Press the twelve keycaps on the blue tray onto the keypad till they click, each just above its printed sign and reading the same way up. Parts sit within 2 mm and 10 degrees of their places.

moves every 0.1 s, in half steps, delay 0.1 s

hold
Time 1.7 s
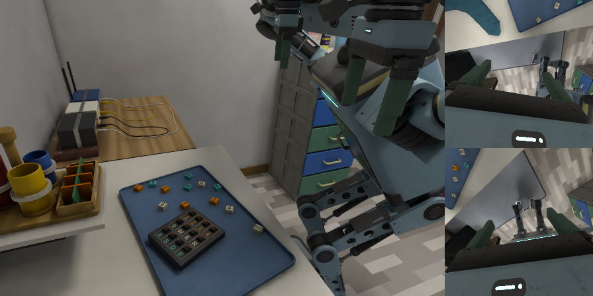C529 R543539449501600501505499600110e546514520 L552537342500600501505499600110e626503333

Re495508495
Re485522490
Re482530486
hold
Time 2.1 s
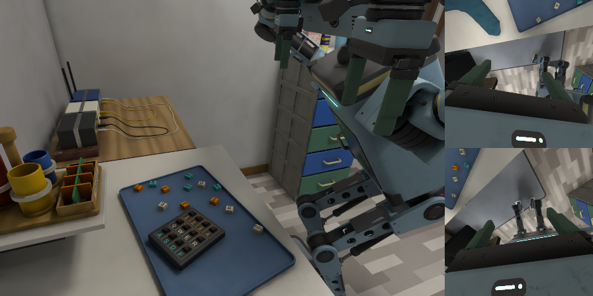C529 R543539449501600501505499600110e545516519 L552537342500600501505499600110e626503333

hold
hold
hold
hold
B502499499
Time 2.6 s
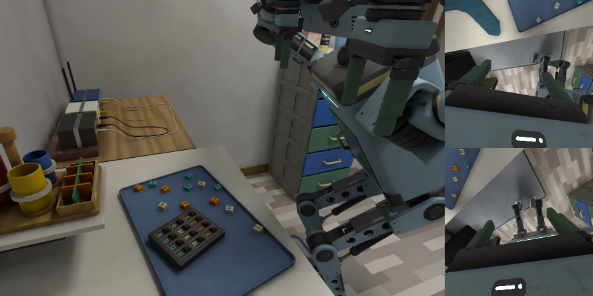C529 R543539449501600501505499600110e543518518 L552537342500600501505499600110e626503333

B511493493
B524484485
B536476478
B540473476
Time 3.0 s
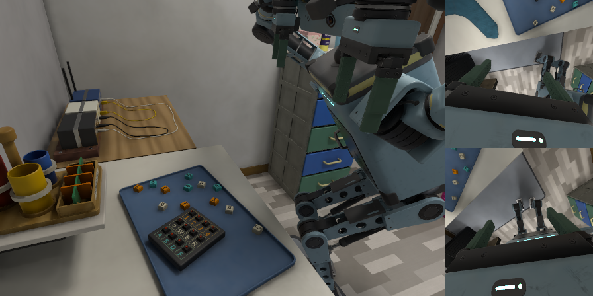C529 R540538453500600501507499600110e540518523 L546537346499600501507499600110e619503337

B536476478
B525484484
B510493493
hold
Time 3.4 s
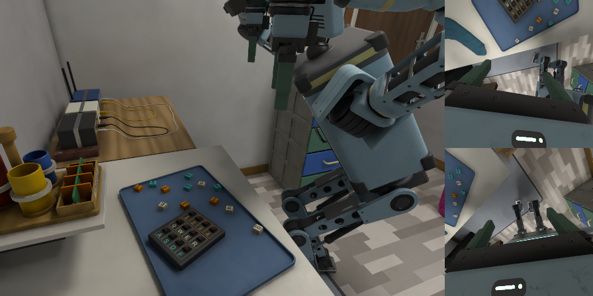C529 R524539471501600500513500599110e530518540 L525537364500600500513500599110e597503349

hold
hold
hold
hold
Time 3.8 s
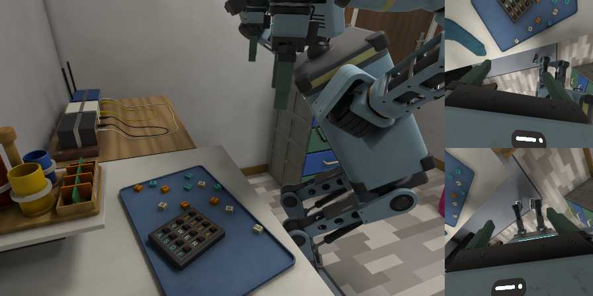C529 R525539471501600501513499599110e531518540 L524537364500600501514499599110e597503349

hold
hold
L496512503500502500460
L487530508500504500460
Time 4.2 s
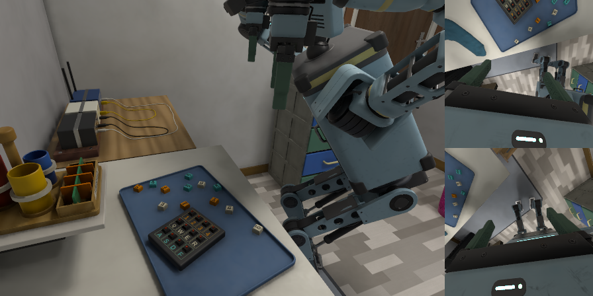C529 R524539472501600501513499599110e530518540 L524537364500600501514499599110e597503349

L478556515500508500460
L469580522500512500460
L462598528500514500460
L458604529500516500461e452516482
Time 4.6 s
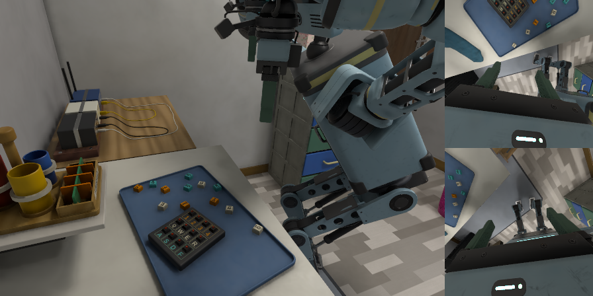C529 R524539472501600501514499599110e530518540 L520548368500600501519499598066e593506346

L456606531500516500500e445514487
L458608531500516500500e439518489
L458610531500518502500e433520490
L456606531500518502500
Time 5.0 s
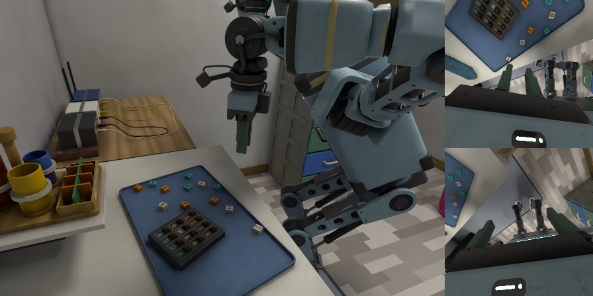C529 R524539472501600501514499599110e530519540 L511571374501600500531499595027e581510343

L456608531500516502500
L458608531500516500500
L460600529500516500500
L463590526500514502500
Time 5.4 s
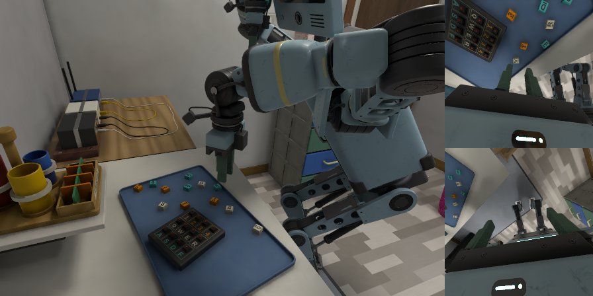C529 R524539472501600501514499599110e530518540 L502594381501600500542500591027e564514343

L472566519500510502500
L482538512500506502500e466504516
L491518505
L498508500
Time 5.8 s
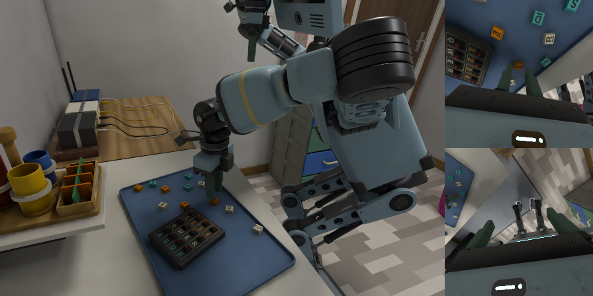C529 R524539472501600501514499599110e530518540 L496609386500600500549500587027e551517346

L500504500
L500502500
hold
hold
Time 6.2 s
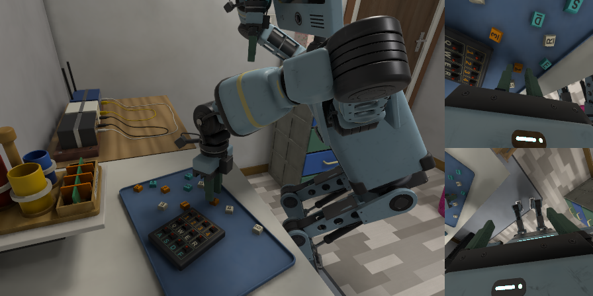C529 R524539472501600501514499599110e530518540 L496610386500600500550500587027e551517346

L502502496
L505506495500498500500
L504512497
L502514498
L500518500
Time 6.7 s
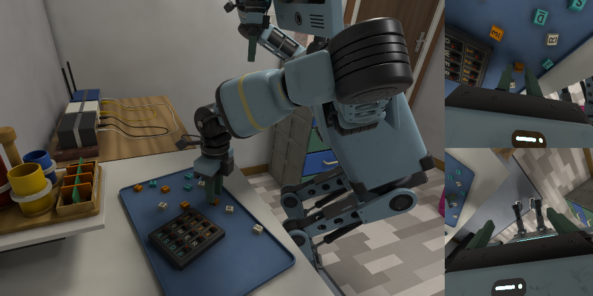C529 R524539472501600501513499599110e530518540 L497612385500600500549500587027e551518346

L500518500
L500512500
L500506500
hold
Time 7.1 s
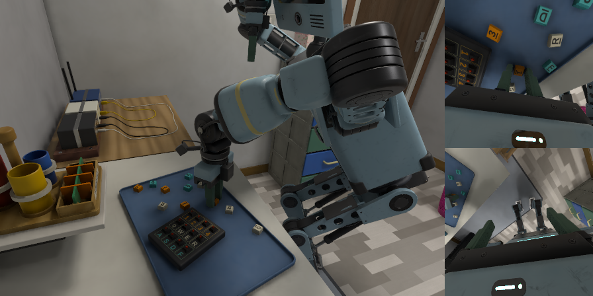C529 R524539472501600501514499599110e530518540 L497615385500600500549500587027e550519346

hold
L500500500500500500485
hold
hold
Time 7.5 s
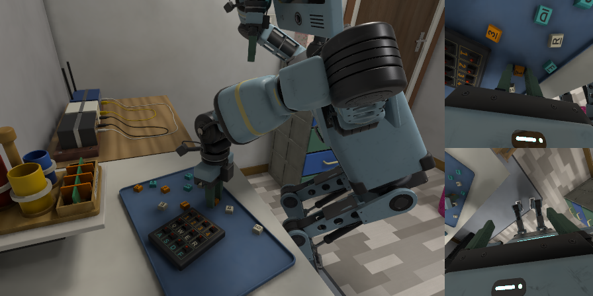C529 R524539472501600501514499599110e530518540 L497615385500600500549500587022e549519346

hold
L500496500
L500484500500500500493
L500468500500500500504
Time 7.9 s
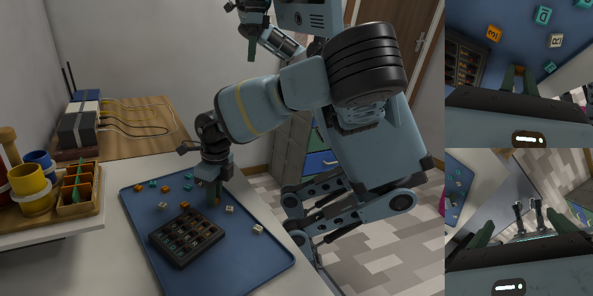C529 R524539472501600501514499599110e530518540 L497615385500600500549500587019e550519346

L495460493500504500500
L486460484500508500500
L472466468500516498500
L461472453500522498500
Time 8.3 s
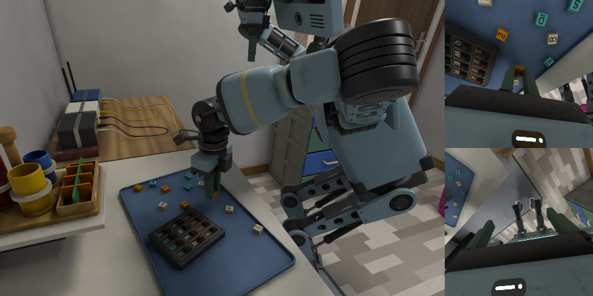C529 R524539472501600501514499599110e530518540 L496608383500600500551500586019e553518345

L456486446500524500500
L458496451500524500500
L468508462498520500500
L479514475498512500500
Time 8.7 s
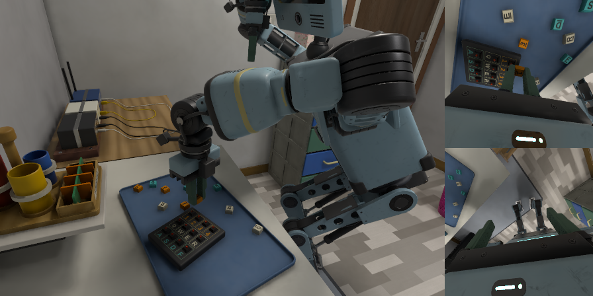C529 R524539472501600501514499599110e530518540 L487604373500600501565499576019e552522343

L489512491
L496508498
L500504500500500502500
L502502500
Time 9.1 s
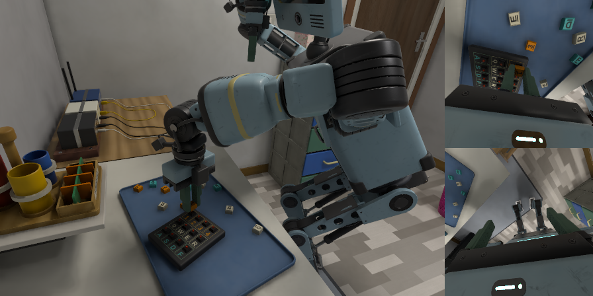C529 R524539472501600501514499599110e530518540 L484606370500600500569500572019e550524343

hold
hold
L500506498
L500512498
L502516498
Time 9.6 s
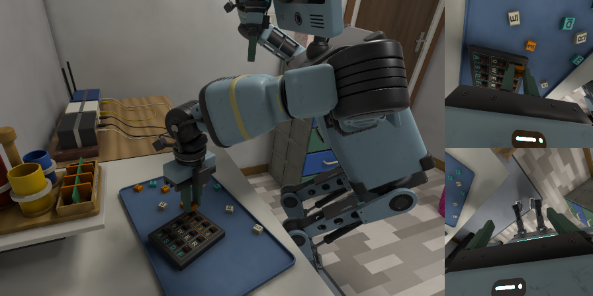C529 R524539472501600501514499599110e530518540 L484607370500600500569500572019e551524342

L500516500
L500516500
L500514500e494500503
L500514500e494500503
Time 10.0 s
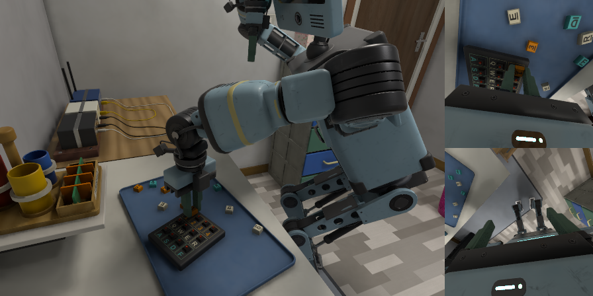C529 R524539472501600501514499599110e530518540 L484610370500600500569500572019e550525342

L500516500e494502503
hold
hold
L502516500
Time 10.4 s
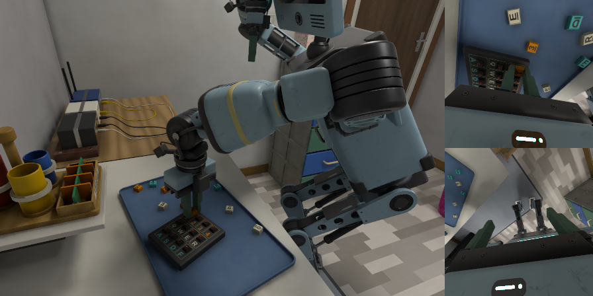C529 R525539472501600501514499599110e530519540 L484611370499600499569501572019e549525343

hold
L502514500
L502508500
L500502500502500498510
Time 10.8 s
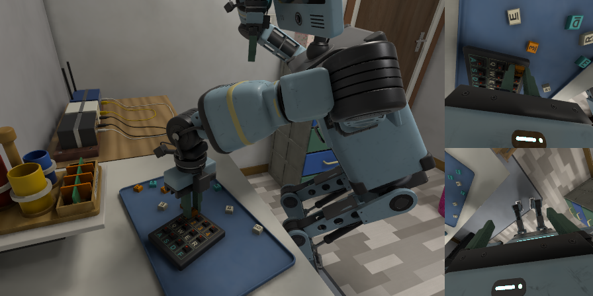C529 R525539472501600501514499599110e530519540 L484611370499600499569501572019e549525343

L500500500502500498507
hold
hold
hold
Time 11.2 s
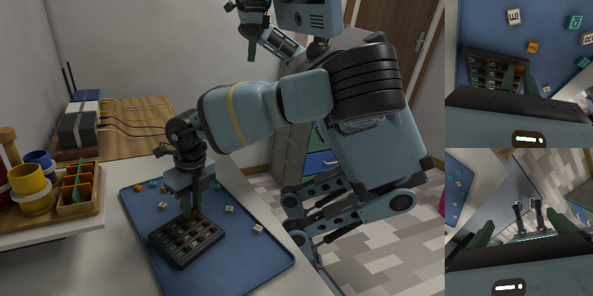C529 R524539472501600501514499599110e530519540 L484611370500600500569500572025e549525343

hold
L500496500
L500482500
L500468502
L491466507500496500500
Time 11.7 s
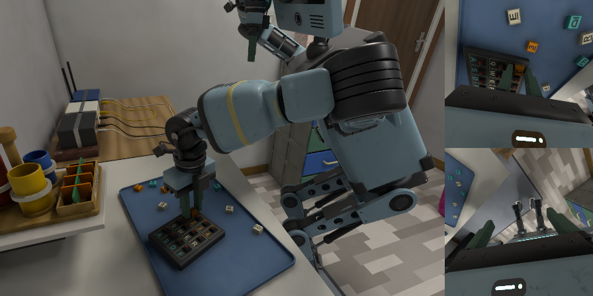C529 R524539472501600501514499599110e530519540 L484609370500600500569500572026e550524343

L478474515502494502500
L456488531503490504500
L436496545505484507500
L421500555505480509500
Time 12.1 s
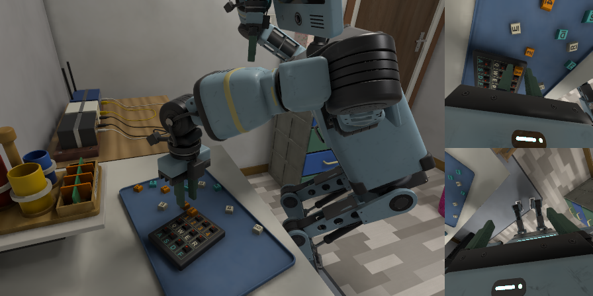C529 R524539472501600501514499599110e530519540 L479604373498600502566500575026e547522346

L414500560507478509500
L414500562507478509500
L414500560507478511500e439512551
L416506558505480511500e443528541
